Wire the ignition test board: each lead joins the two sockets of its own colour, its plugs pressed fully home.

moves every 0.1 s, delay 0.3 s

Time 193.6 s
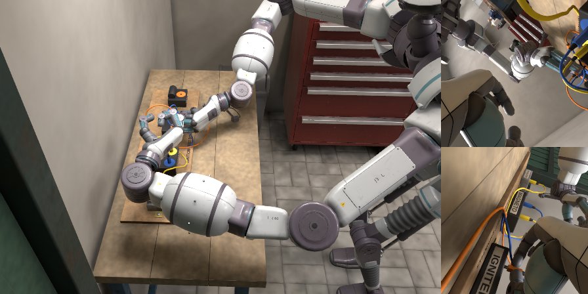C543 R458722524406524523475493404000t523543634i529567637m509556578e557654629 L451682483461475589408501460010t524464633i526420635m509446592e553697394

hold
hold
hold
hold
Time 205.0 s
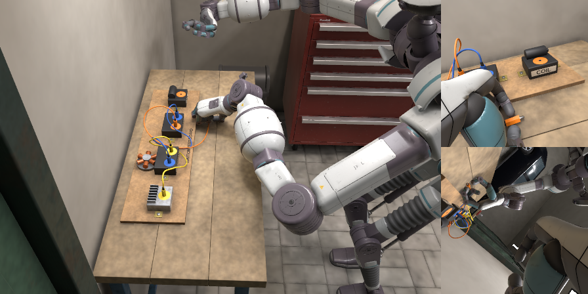C543 R469681614430475433570500428012t524536633i526581635m508554593e595667659 L487740544495593536600503505006t525462633i526424635m509446592e550709416

Li500505500
Lt499497501i500505500
Lt500498499i501503498
Lm500500499
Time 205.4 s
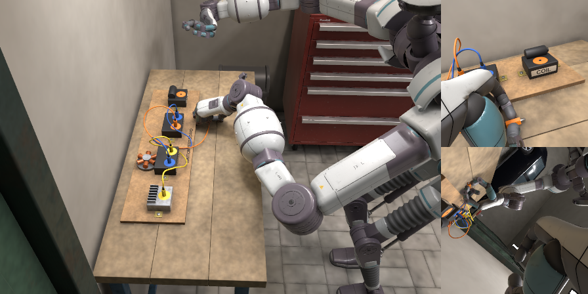C543 R469681614430475433570500428012t524536633i526581635m508554593e595667659 L487741544496593536600503505001t525459633i527430635m509446592e550709416

Lt500496499i501504498m500500498
Lm500500497
hold
hold
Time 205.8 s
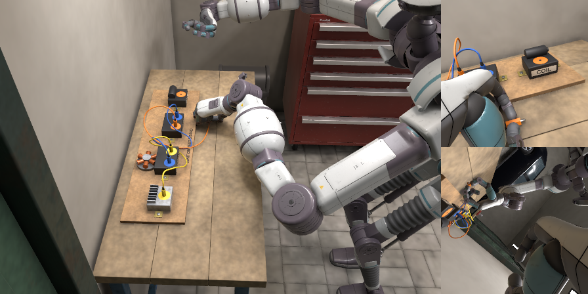C543 R469681614430475433570500428012t524536633i526581635m508554593e595667659 L487741544496593536600503505000t525459632i528432635m509446592e550709416

L499501500
L499498500m500500499
L500493500
L500488500500501501500m500500499
L500483500499502502500t500495498i500504498m500500497
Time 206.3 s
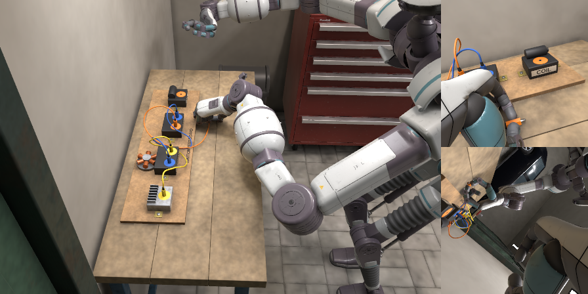C543 R469681614430475433570500428012t524536633i526581635m508554593e595667659 L487740544495593536600503505000t525458633i528432635m509446589e550708416

L501480500497503504500t500494498m500500496
L501477501494506507500i501505498m500500496e490481499
L501476502492509509500m500500496e489477498
L500476503491510511500m500500496e489478499
